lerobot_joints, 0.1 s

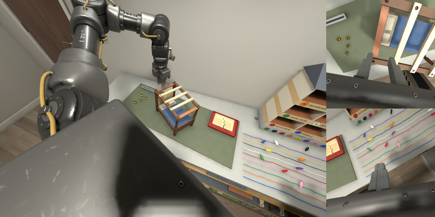R joints 117 55 -126 138 -58 -33 -21, 488 -321 1095, 57 6 -82, 9 -100 -1, 0. L joints 117 59 -125 110 -75 9 -54, 457 439 1070, 0 0 -100, -22 -98 0, 35. Torso joints 845. Base. Head 46 53. Camera 102 53 1532, 42 43 -80, 72 -69 0
{"right_j1.pos": 116.7, "right_j2.pos": 55.1, "right_j3.pos": -125.7, "right_j4.pos": 138.0, "right_j5.pos": -58.1, "right_j6.pos": -32.8, "right_j7.pos": -20.6, "right_grip.pos": 0, "left_j1.pos": 116.6, "left_j2.pos": 59.2, "left_j3.pos": -124.7, "left_j4.pos": 110.3, "left_j5.pos": -74.8, "left_j6.pos": 8.8, "left_j7.pos": -54.4, "left_grip.pos": 32, "t1.pos": 844.6, "forward.pos": 0.0, "left.pos": 0.0, "turn_left.pos": 0.0, "pan.pos": 46.1, "tilt.pos": 53.1}

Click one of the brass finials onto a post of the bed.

{"right_j1.pos": 116.6, "right_j2.pos": 55.1, "right_j3.pos": -125.7, "right_j4.pos": 137.9, "right_j5.pos": -58.1, "right_j6.pos": -32.7, "right_j7.pos": -20.6, "right_grip.pos": 0, "left_j1.pos": 116.8, "left_j2.pos": 64.3, "left_j3.pos": -126.9, "left_j4.pos": 103.7, "left_j5.pos": -75.6, "left_j6.pos": 8.0, "left_j7.pos": -65.7, "left_grip.pos": 32, "t1.pos": 844.5, "forward.pos": -0.1, "left.pos": 0.0, "turn_left.pos": 0.0, "pan.pos": 46.0, "tilt.pos": 53.0}
